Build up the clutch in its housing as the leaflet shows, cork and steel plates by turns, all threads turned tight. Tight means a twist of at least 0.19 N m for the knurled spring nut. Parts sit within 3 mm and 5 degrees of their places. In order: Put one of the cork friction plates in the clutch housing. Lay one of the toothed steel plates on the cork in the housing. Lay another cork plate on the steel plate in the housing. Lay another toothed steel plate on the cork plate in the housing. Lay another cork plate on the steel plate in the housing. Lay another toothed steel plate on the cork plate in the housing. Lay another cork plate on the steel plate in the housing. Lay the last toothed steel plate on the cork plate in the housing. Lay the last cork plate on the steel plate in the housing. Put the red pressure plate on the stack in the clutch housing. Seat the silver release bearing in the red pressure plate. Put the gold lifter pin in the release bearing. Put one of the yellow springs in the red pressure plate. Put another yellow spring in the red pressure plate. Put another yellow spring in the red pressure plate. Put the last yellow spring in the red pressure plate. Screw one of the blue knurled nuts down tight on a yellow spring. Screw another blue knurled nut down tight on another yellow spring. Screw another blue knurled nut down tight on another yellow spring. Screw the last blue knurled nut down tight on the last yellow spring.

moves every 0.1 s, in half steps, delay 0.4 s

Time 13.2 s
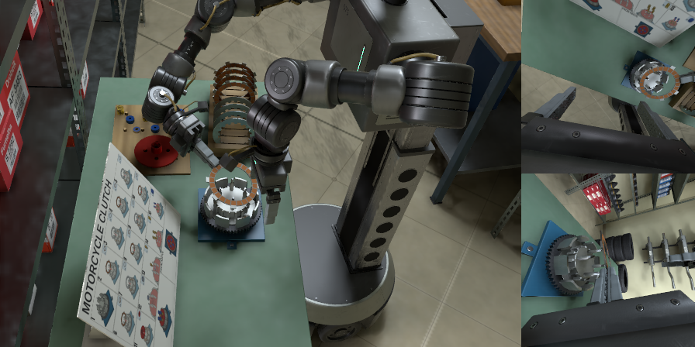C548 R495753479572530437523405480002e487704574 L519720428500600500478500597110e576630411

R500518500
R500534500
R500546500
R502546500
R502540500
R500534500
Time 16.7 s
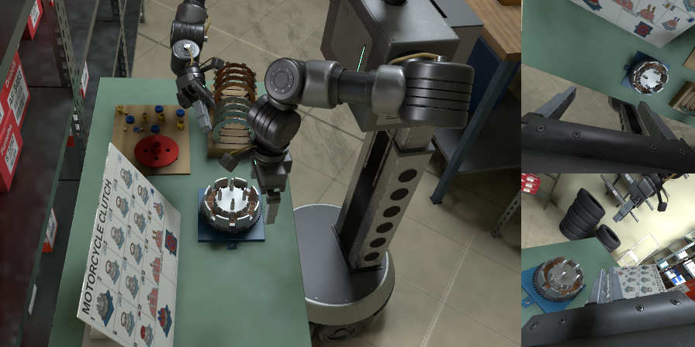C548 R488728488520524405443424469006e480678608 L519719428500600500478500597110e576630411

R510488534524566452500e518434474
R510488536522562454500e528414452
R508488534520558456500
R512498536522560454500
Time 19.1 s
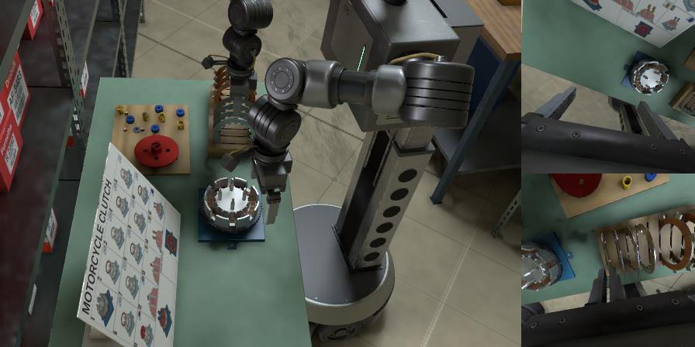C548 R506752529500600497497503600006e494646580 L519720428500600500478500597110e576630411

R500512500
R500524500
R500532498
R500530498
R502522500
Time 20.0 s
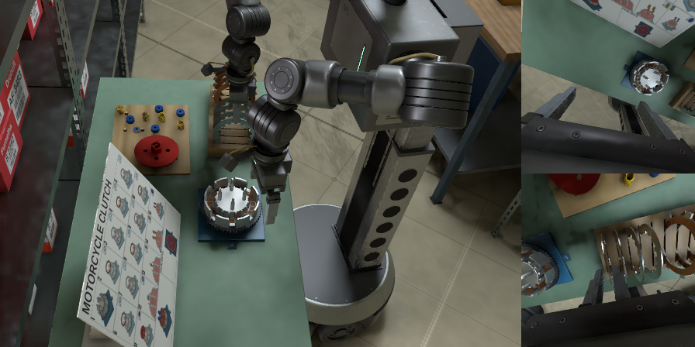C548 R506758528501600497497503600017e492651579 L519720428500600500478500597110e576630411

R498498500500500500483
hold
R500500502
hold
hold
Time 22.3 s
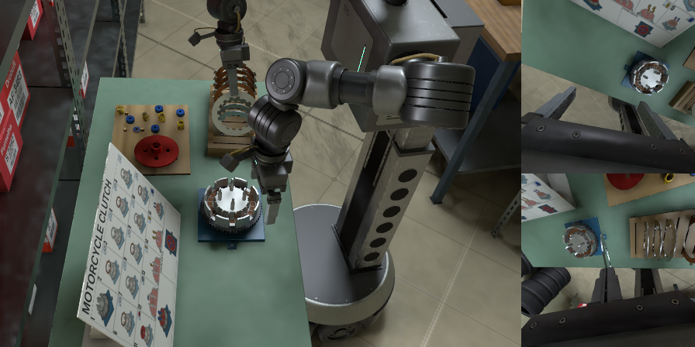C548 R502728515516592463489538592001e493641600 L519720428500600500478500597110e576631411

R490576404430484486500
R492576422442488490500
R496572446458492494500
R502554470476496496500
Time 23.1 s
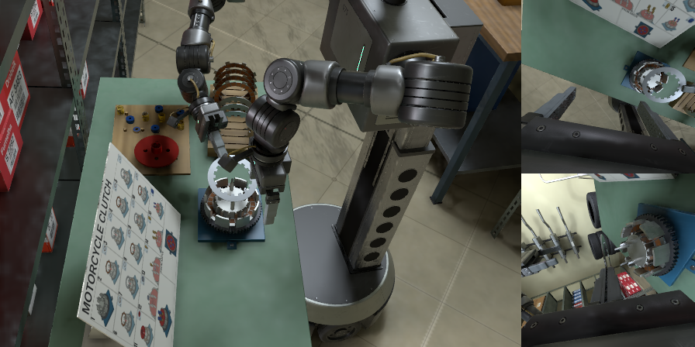C548 R499751481542529414488596526001e481705602 L518720428500600500478500597110e576630411

hold
hold
R502508502
R500518502
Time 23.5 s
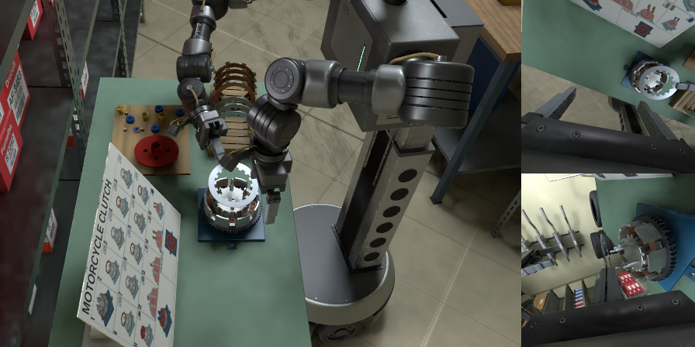C548 R500754481542527414488596524001e482710600 L519720428500600500478500597110e576630411

R500532502
R500542502
R500544500e506520488
R500536500e504514486
R500530500e506518494
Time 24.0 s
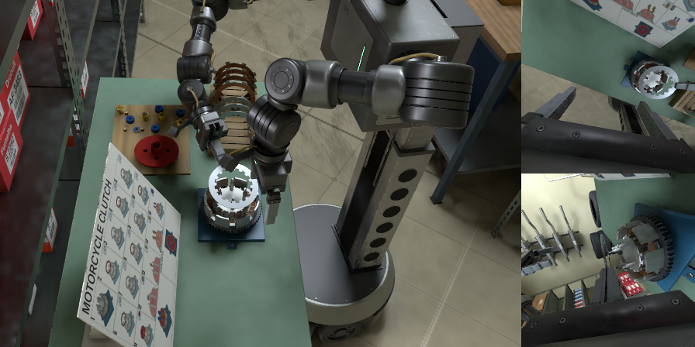C548 R500756481542527414488596524001e482711600 L519720428500600500478500597110e576630411

R502526502
R500518502
R500514500
hold
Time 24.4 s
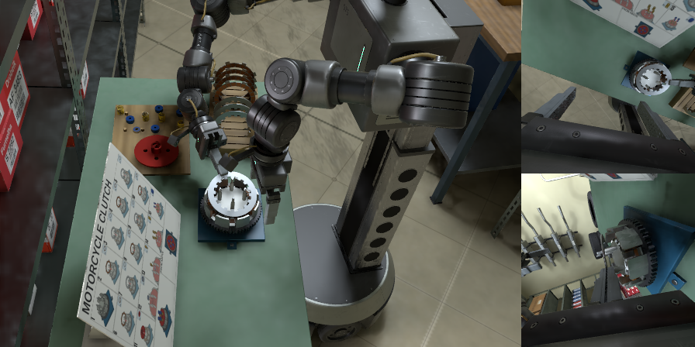C548 R499764481542527414488596524001e484715598 L519720428500600500478500597110e576631411

hold
hold
hold
R500498502500498500510
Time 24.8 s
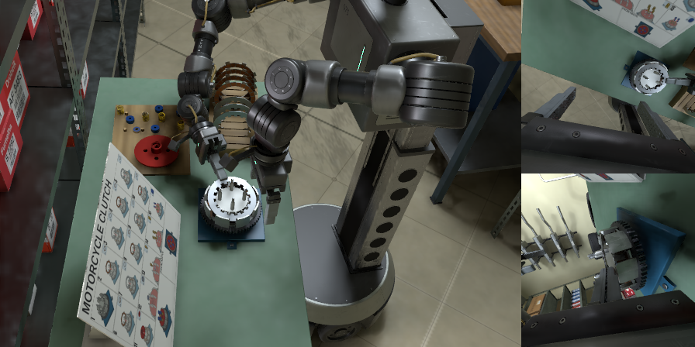C548 R500769481542527414488596524001e485719598 L519720428500600500478500597110e576630411

R500500502500498500507
hold
hold
hold
hold
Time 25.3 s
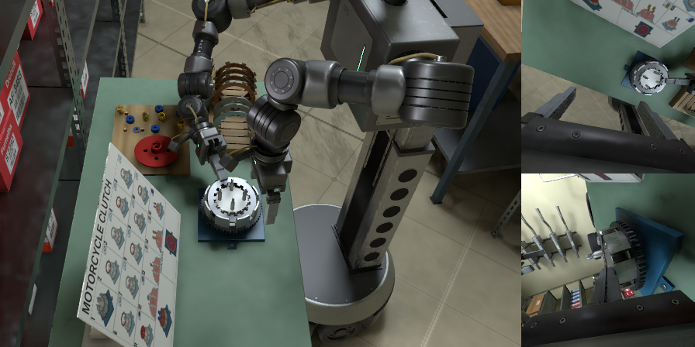C548 R500769481543527414488596524001e485719597 L519720428500600500478500597110e576630411

hold
hold
R494498510
R488492520
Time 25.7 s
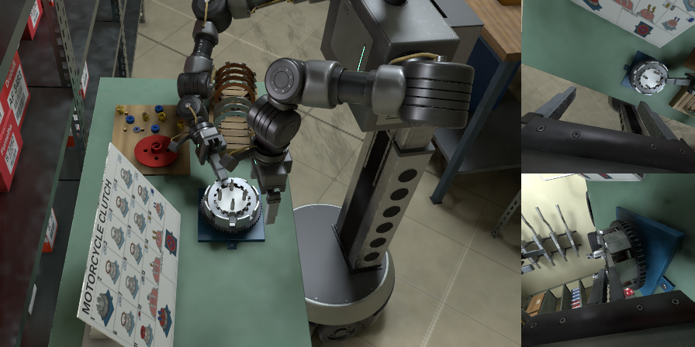C548 R500769481543527414488596524005e485719597 L519720428500600500478500597110e576630411

R482476534
R482458544502502502500
R490438552510504504500
R500428562522506506500
R508428584538510508500e484370568
R515438604550514510500e494348570
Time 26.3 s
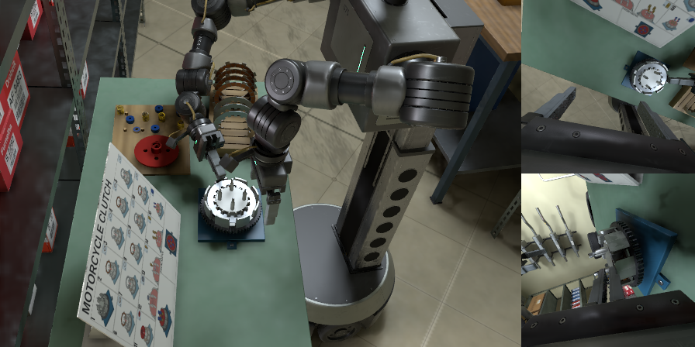C548 R497766486543527414488596525006e483715604 L519720428500600500478500597110e576630411

R517446618556516514500e508342562
R517454626560516514500e522344546
R517460632562518514500e532350534
R517470636564518514500e542356516
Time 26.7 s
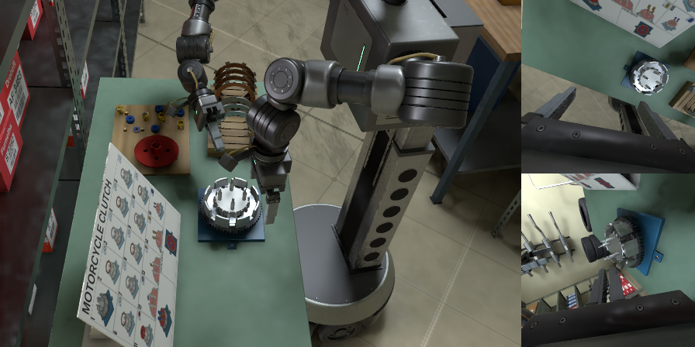C548 R497753498537542417486591539006e480699614 L518720428500600500478500597110e576630411

R519480640566518514500e546366500
R519490642568518514500e546382484
R517498640566518514500e542402468
R515510634562518514500e534424456
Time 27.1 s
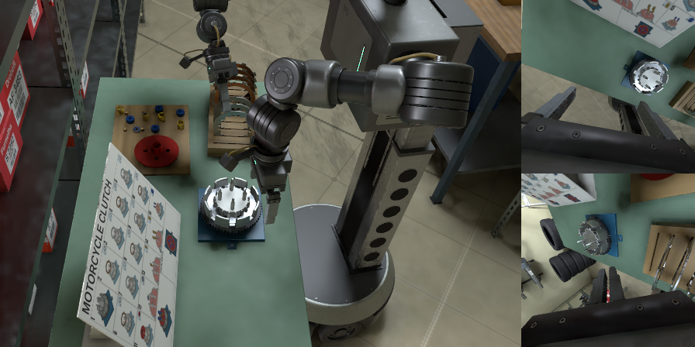C548 R500742527520578441486562577006e486660626 L519719428500600500478500597110e576630411

R512530598546514510500
R506546554528508506500
R502548522
R500538508
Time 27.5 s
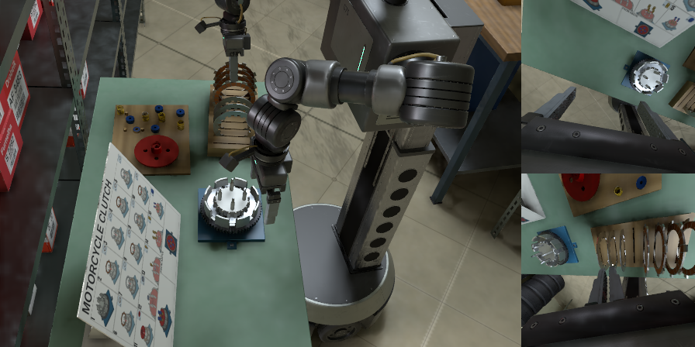C548 R503740552506596474491526596006e493643624 L519719428500600500478500597110e576630411

R500520502
R502506500
hold
hold
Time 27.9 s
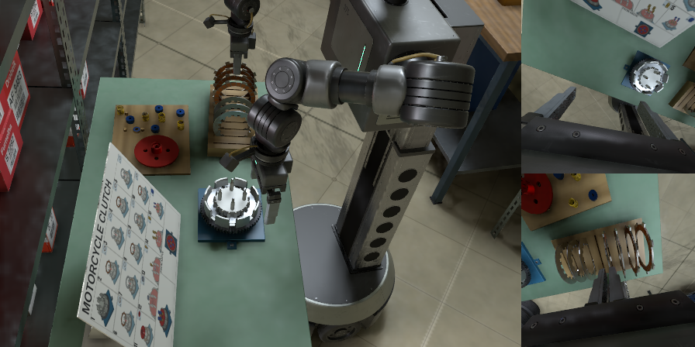C548 R504748566500600496498504600006e493641617 L519720428500600500478500597110e576630411

hold
hold
hold
hold
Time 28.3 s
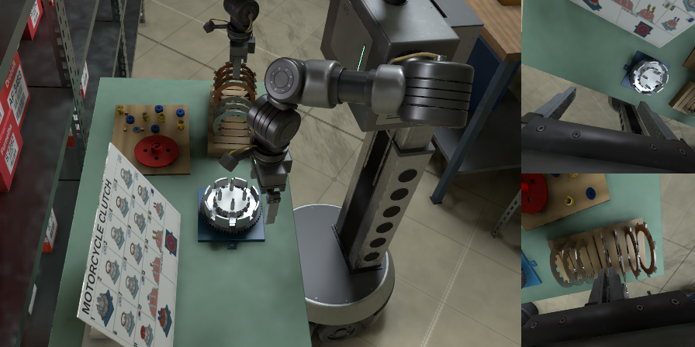C548 R505750566500600497497503600006e492643616 L519719428500600500478500597110e576630411

R500506500502500500511
R500514500
R500526500
R500534500
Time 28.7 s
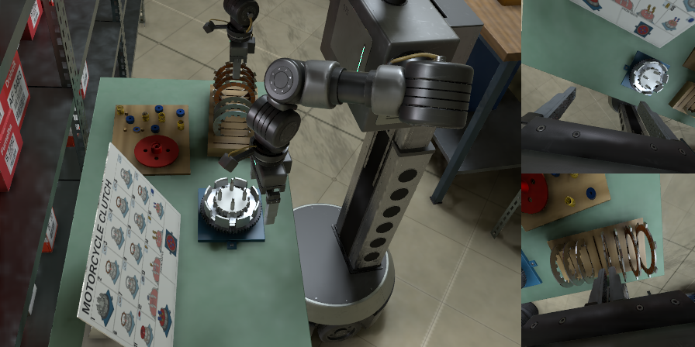C548 R504750566500600497497503600006e492643616 L519720428500600500478500597110e576630411

R502530500
R502522500
hold
R500504500
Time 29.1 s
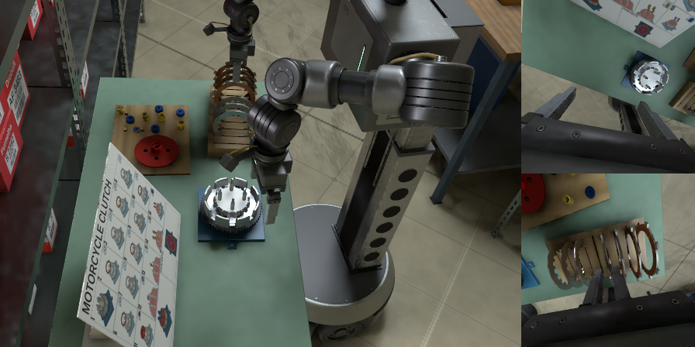C548 R504754566500600498497502600017e489647614 L519720428500600500478500597110e576630411

hold
R500500500
hold
R500500500500500500483
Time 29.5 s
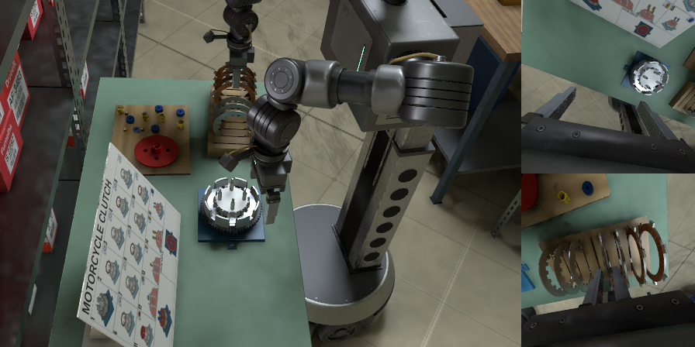C548 R505758566500600498497502600017e488650612 L519720428500600500478500597110e576630411

hold
hold
hold
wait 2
R502488500
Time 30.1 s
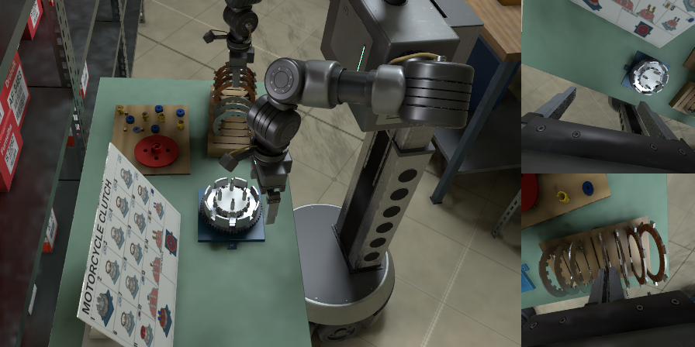C548 R505758566500600498497502600002e488650612 L519720428500600500478500597110e576630411

R500470502e516470508
R498436502500500498500e530446524
R496406502500500496500e544428540
R494380504500500494500e560416550
R494370504500498494500e566420554
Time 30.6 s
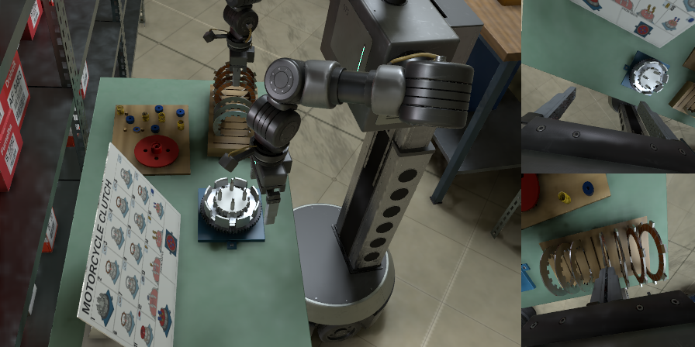C548 R505757566500600498497502600002e488649613 L519720428500600500478500597110e576630411

R494376494496498492500e560436548
R492392476488496490500e546458540
R490440434470492490500e506502530
R489488394454488488500e466548520
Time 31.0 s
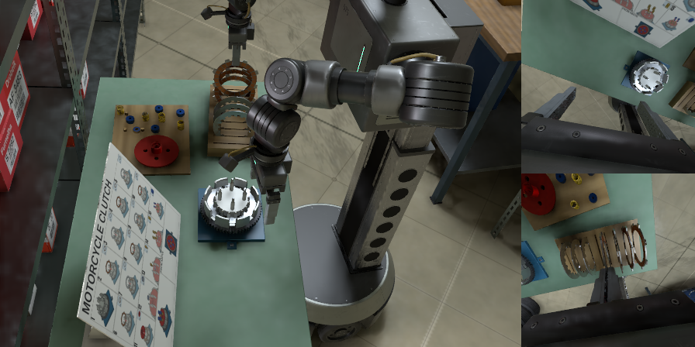C548 R503736566503600497497503600002e497635620 L519720428500600500478500597110e576630411

R491520368442486486500e440582510
R491530356434484486500e430602502
R491532352432484488500e426620494
R493534354432486488500e430630480
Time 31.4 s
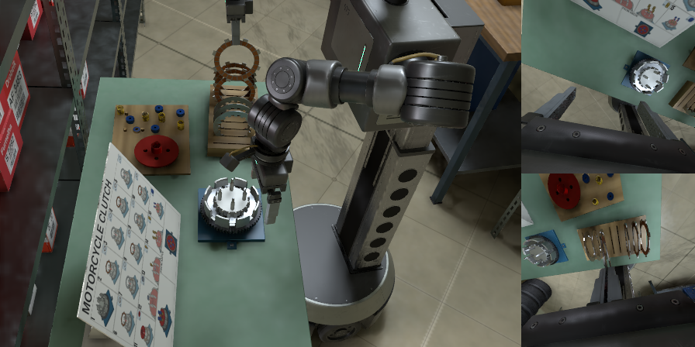C548 R502718557510598484493517598002e506627629 L519719428500600500478500597110e576630411

R495542360438486488500
R495552368442488490500
R493562374446490490500
R493568378450490490500e472652428
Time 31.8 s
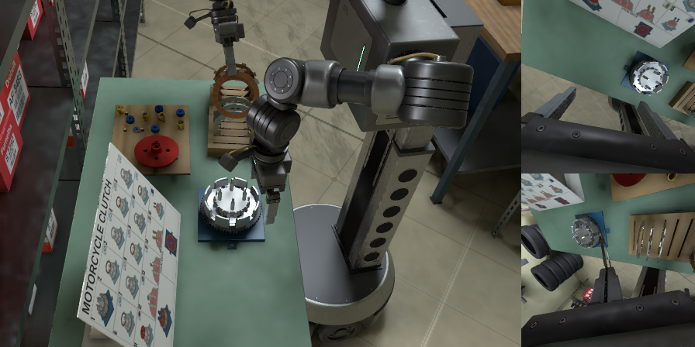C548 R501724528523581445486558580002e492646628 L518720428500600500478500597110e576630411

R495570382452490492500e486646418
R497568390456492492500
R500568420468494494500
R502566454480498496500
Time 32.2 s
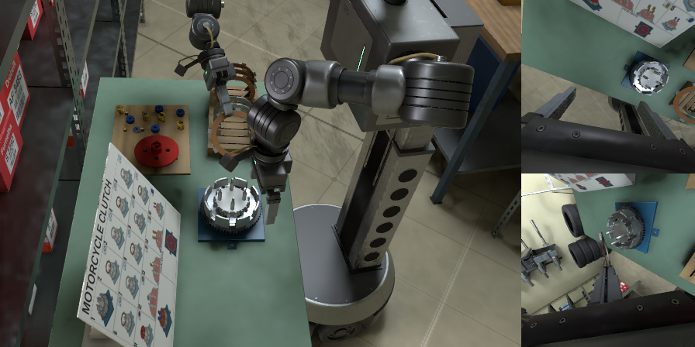C548 R500736498537548420486587546002e480682615 L519720428500600500478500597110e576631411

R500552480
R502536494
R502518500500500500500
hold
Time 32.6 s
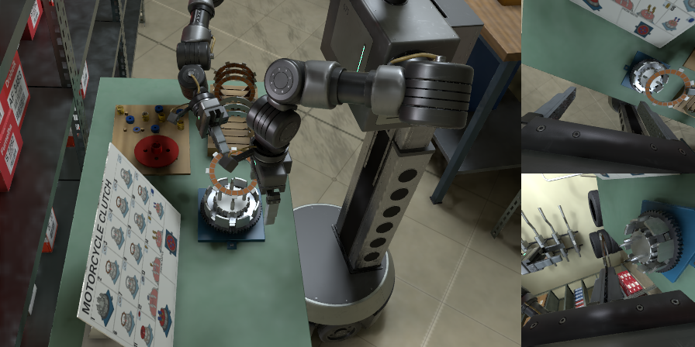C548 R499748482543528414488596525002e480702603 L519720428500600500478500597110e576630411

hold
hold
hold
hold
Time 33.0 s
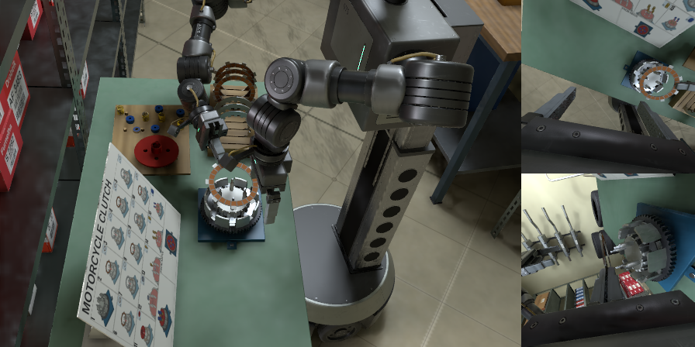C548 R500754481542526413489597523002e482710600 L519719428500600500478500597110e576630411

R500508500
R498518500
R500532500
R500542500
R500542500
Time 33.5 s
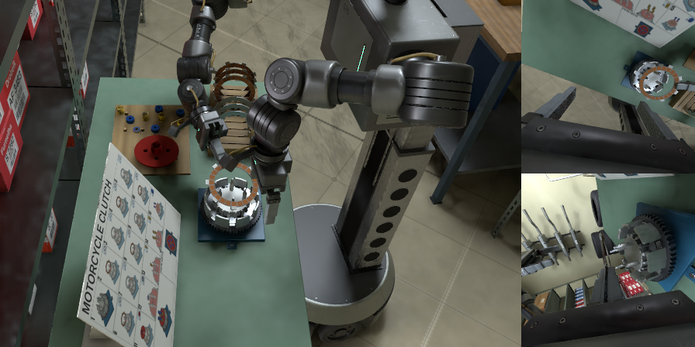C548 R500754481543526413489597523002e482710600 L519720428500600500478500597110e576630411

R498534500
R500530502
R500526502
R500520500
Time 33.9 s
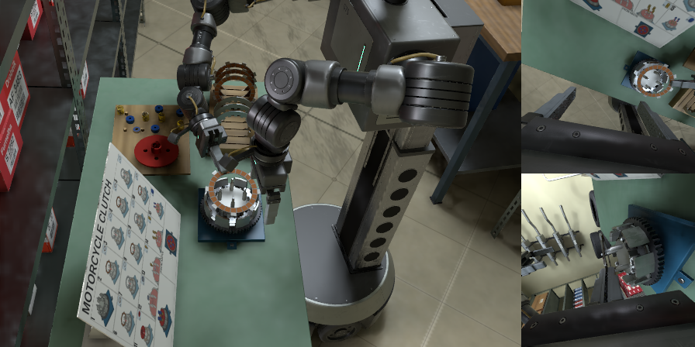C548 R500762481543526413489597523002e483714599 L519720428500600500478500597110e576630411

R500514500
R500506500
hold
hold
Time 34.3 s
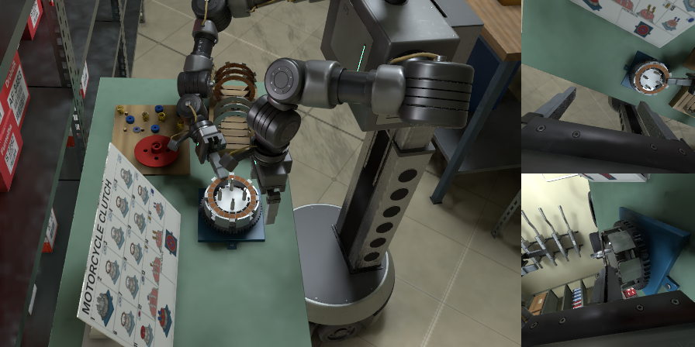C548 R499767481543525413489597523002e485718598 L519720428500600500478500597110e576630411

hold
R500500500500500500510
R500500500500500500506
hold
hold
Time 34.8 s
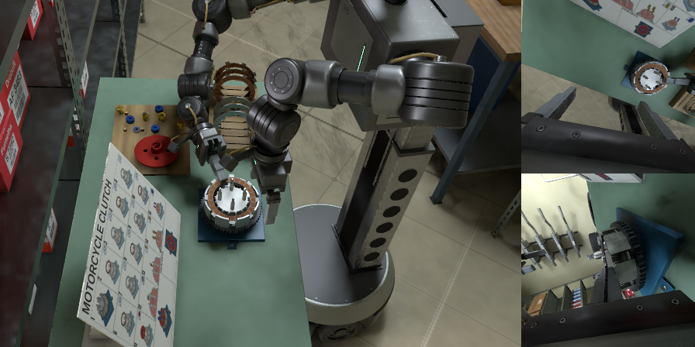C548 R500769481543526413489597523002e485719597 L519720428500600500478500597110e576630411

hold
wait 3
R496498510
R492494520
R484480532
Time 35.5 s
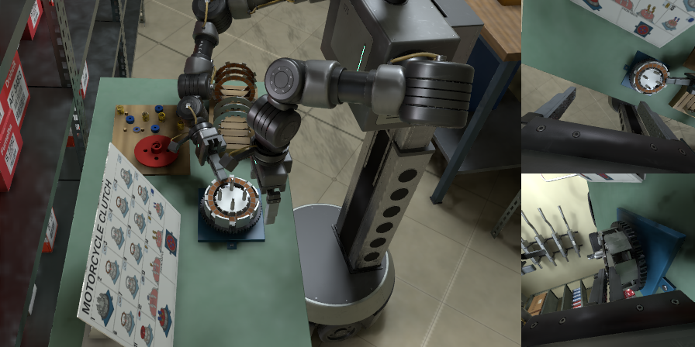C548 R499769481543526413489597523006e485719597 L519720428500600500478500597110e576630411

R482464540
R488442542508502502500e480434544
R498430542520506506500
R508426552540510510500
R516432568554514512500
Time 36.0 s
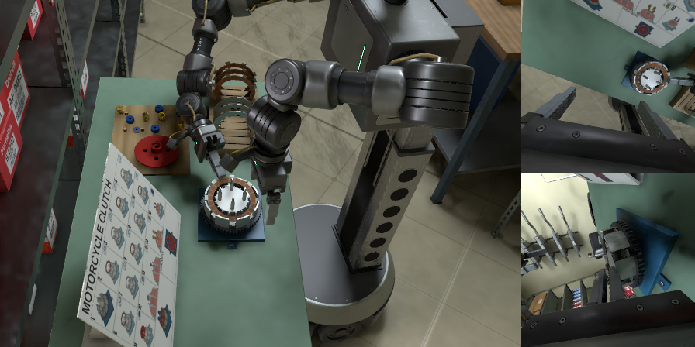C548 R498767484543526413489597523006e484718601 L519720428500600500478500597110e576630411

R520442580562518514500
R520454584566518516500e516328496
R518464584566518516500e528338474
R518472586568518516500e540348454
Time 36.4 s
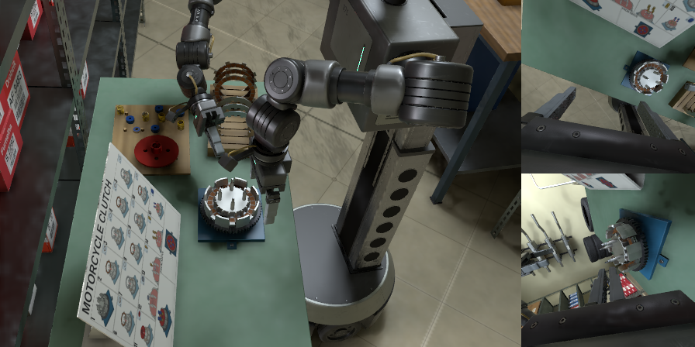C548 R497754494538540416487592538006e480699610 L518720428500600500478500597110e576631411

R518484588568518516500e548366438
R518494588568518516500
R518504586564518514500
R516514578558518512500
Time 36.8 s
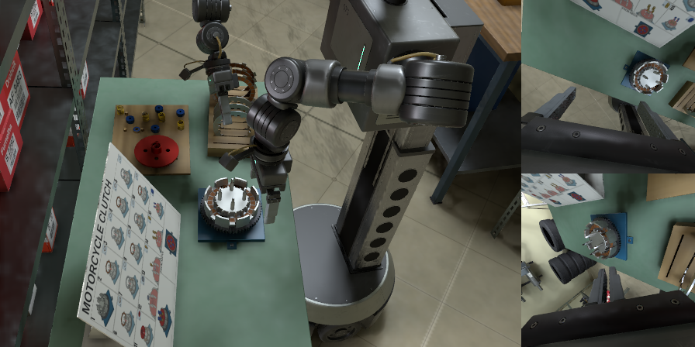C548 R500744510521576438485565575006e482665611 L519719428500600500478500597110e576630411

R510532554542512508500
R506548528524506504500
R502548510510502502500
R500536502
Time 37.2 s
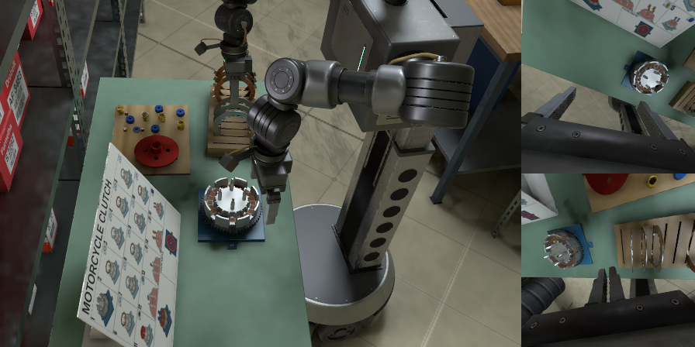C548 R504742528505597477492523597006e492642598 L519720428500600500478500597110e576630411

R500518500e498508488
hold
R502500500
hold
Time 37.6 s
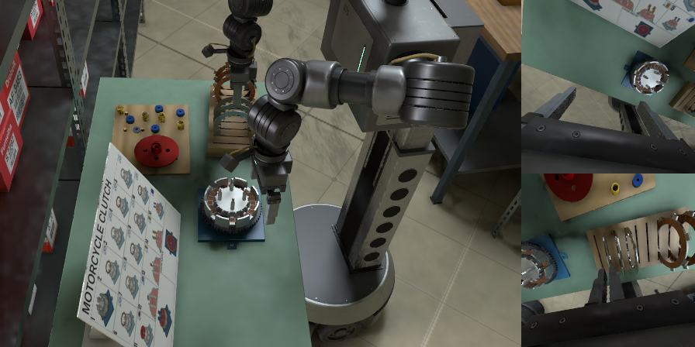C548 R505750536500600497497503600006e494643587 L519720428500600500478500597110e576630411

hold
hold
R502504500500500500511
R502512500
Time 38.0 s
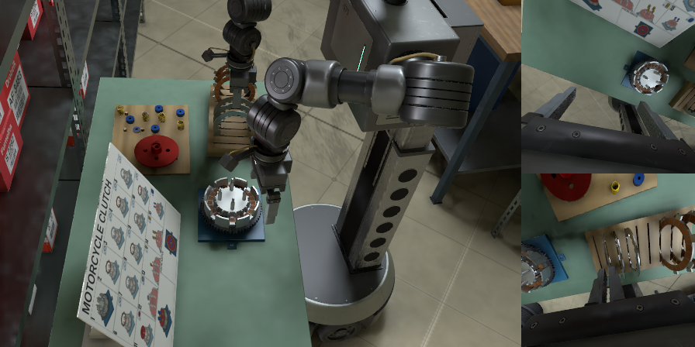C548 R505752536500600497497503600006e494644586 L519719428500600500478500597110e576630411

R502524500
R500532500
R500530500
R500522500
